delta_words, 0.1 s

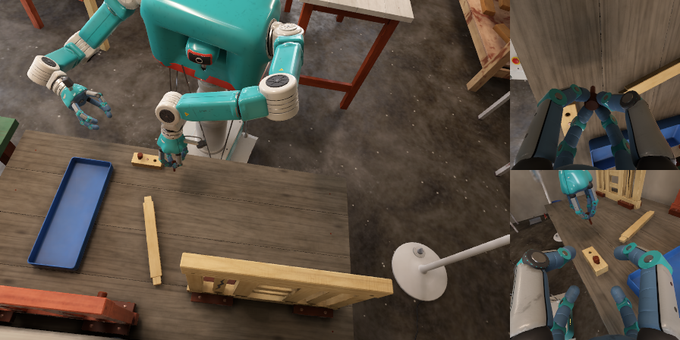R -368 875 633, 81 32 -50, -54 74 -40, 64, tips 0 -38 123, 38 0 123, 0 39 123, -38 0 123. L -135 913 509, -3 97 -24, 58 -17 -80, 11, tips 0 12 122, 17 0 123, 0 -13 122, -9 0 122. Base. Camera 1026, 12 87 48, 99 -14 0

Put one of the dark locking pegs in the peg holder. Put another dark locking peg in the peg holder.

R left 8 up 11 away 5 tipaway 0 close 1t500500500i500500500m500500500r500500500 L left 38 down 7 away 26 tipaway 7 ccw 3 tipright 1 close 11t501491495i479501488m503517490r507500496
